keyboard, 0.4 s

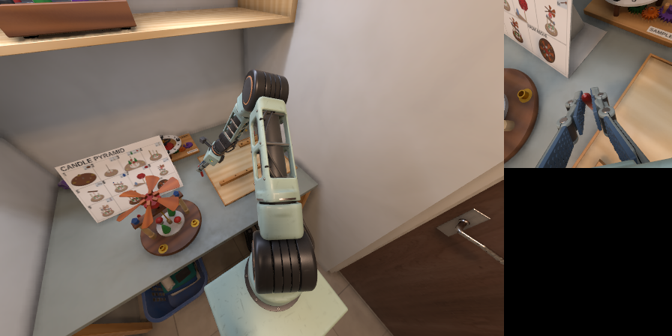R -277 671 603, -63 77 9, 15 0 99, 13. Base. Camera 789, 0 74 67, 100 0 0

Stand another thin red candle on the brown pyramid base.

> a43 s59 q16 x4
